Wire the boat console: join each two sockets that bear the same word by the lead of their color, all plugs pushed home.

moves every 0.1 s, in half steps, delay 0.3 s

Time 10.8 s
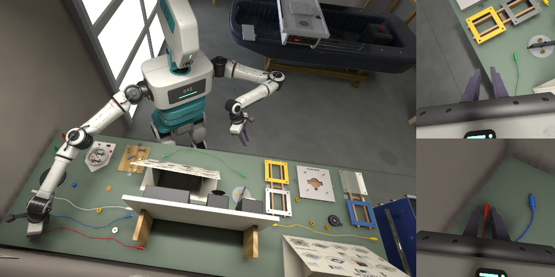C558 R314774277454582466464518592024e370702368 L571743395542588479455500411025e601683456

hold
hold
hold
hold
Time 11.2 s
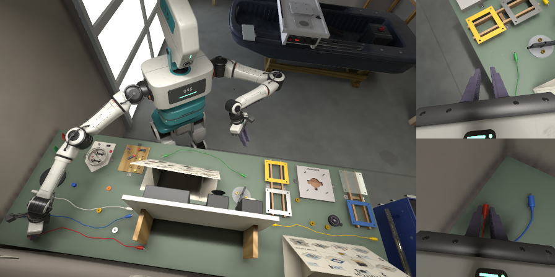C558 R314775278454582466464517592013e370702369 L571743395542588479455500411025e601683456

R501486494508496502500
R504462493514494504500
R510430495515492507500
R519406495511490509500
R533398496508486510500
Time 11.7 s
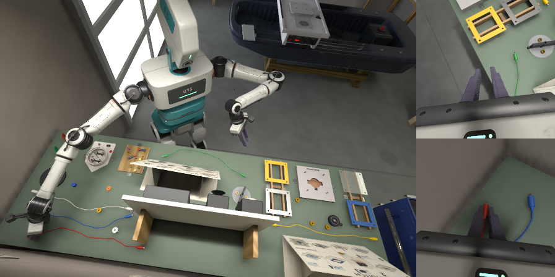C558 R314773277454583469462513592013e372701366 L570743395542588479455500411025e601683456

R544398496506484509500
R550398495504484509500
R553398494501482510500
R554400495499480509500
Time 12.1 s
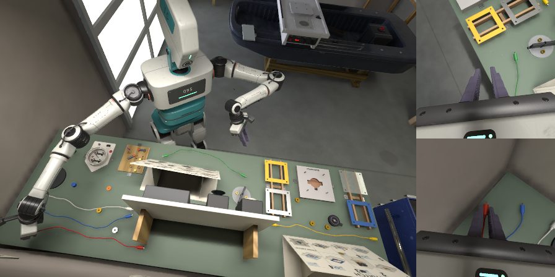C558 R320752276451582471453503588013e367693370 L571743395542588479455500411025e601683456

R555400494499480509500
R555400494497478510500
R558400493495478509500
R557398495493478508500
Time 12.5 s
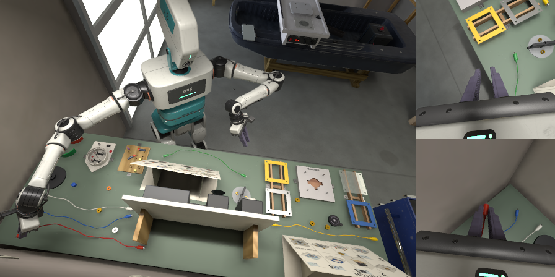C558 R332729275450578464441499581013e363688373 L571743395542588479455500411025e601683456

R559398496492476509500
R559398496490476508500
R559398496490476508500
R559398496490478508500
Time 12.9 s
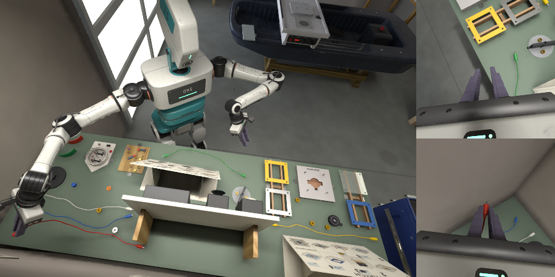C558 R345707274452573452428498569013e363686374 L571743395542588479455500411025e601683456

R560398497490478505500e519486481
R559398499490478505500e520480482
R558400500489478507500
R566410496487480506500
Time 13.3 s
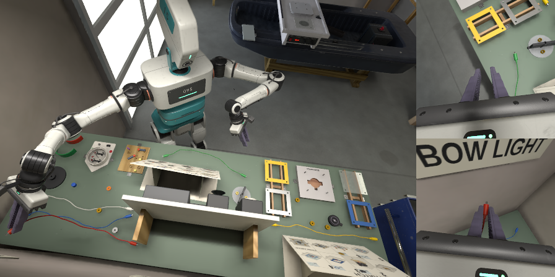C558 R358684274457566439417498556013e366683371 L571743395542588479455500411025e601683456

R576426487488480504500
R588452474488482504500
R602476463488482504500
R608490458488482504500
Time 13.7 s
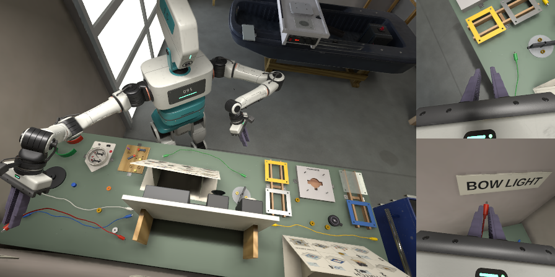C558 R372663273466559427409499541013e372679365 L570743395542588479455500411025e601683456

R607492459488480504500
R596490465489480503500
R579484473489480503500
R555476482489480503500
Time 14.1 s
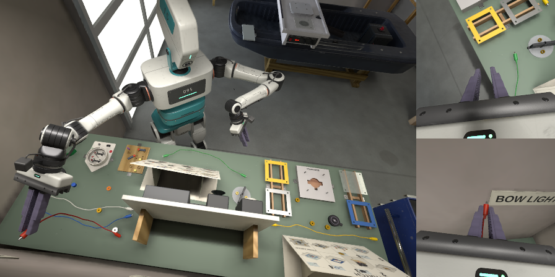C558 R395657265475551418404499528013e380679359 L571743395542588479455500411025e601683456

R537466490490480501500
R524452496490480501500
R514444499490480501500
R506462501
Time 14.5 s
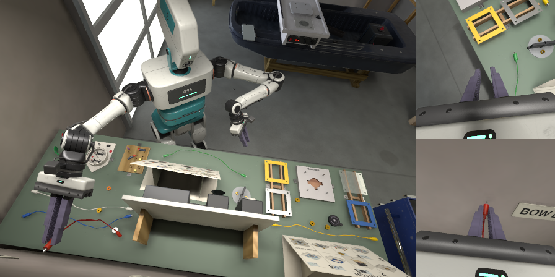C558 R410653260487544411401498514013e383679357 L571743395542588479455500411025e601683456

R502488501498496499500
hold
hold
hold
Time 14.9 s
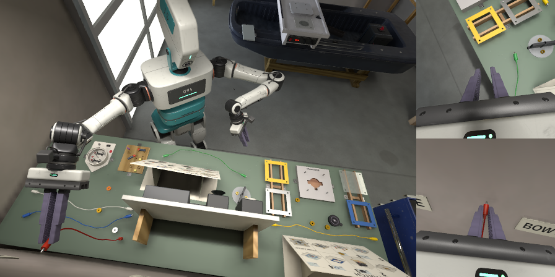C558 R413644260497539408400498503013e384677357 L570743395542588479455500411025e601683456

hold
hold
R497500501
hold
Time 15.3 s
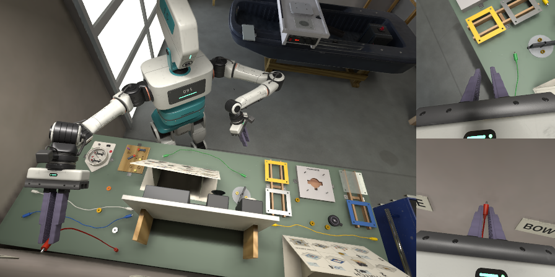C558 R413644260497539408400499502013e384677357 L571743395542588479455500411025e601683456

hold
hold
R501462505497490501500
R502426513493480500500
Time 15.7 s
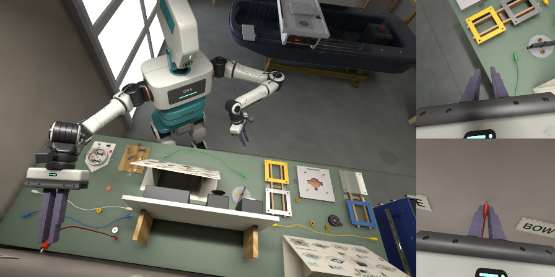C558 R413644260497539408400499503013e383677357 L571743395542588479455500411025e601683456

R496420526491476499500
R492430537491474499500
R493452547492472498500
R497472555494472499500
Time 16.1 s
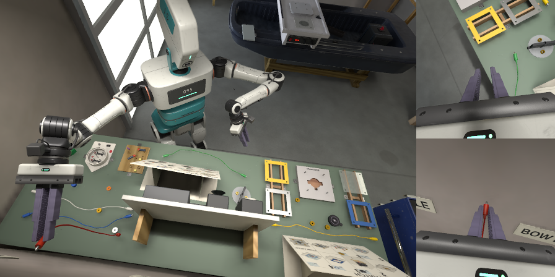C558 R413634262506536407400498493013e384673357 L571743395542588479455500411025e601683456

R507488562494472499500
R511496570495470497500
R508498580498468496500
R502500590499466497500
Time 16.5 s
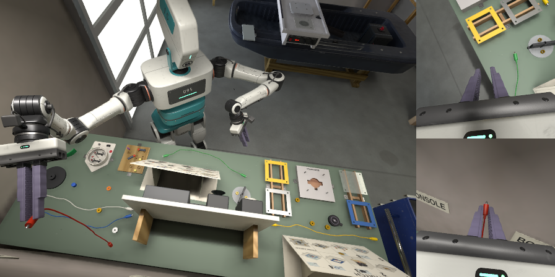C558 R412625273526530408404498472013e377674362 L570743395542588479455500411025e601683456

R498500604499466497500
R499500617499466497500
R507500624501466498500
R517500627501466498500
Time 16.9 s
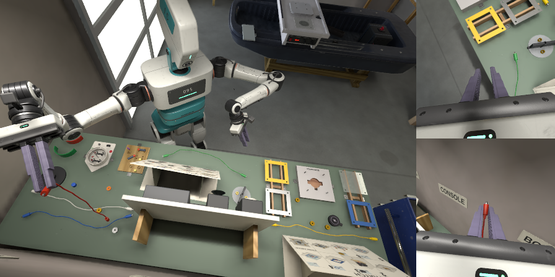C558 R413624292548527416413500450013e367678370 L571743395542588479455500411025e601683456

R523502628503466499500
R523502631503466499500
R523500631504468500500
R523500628504468500500
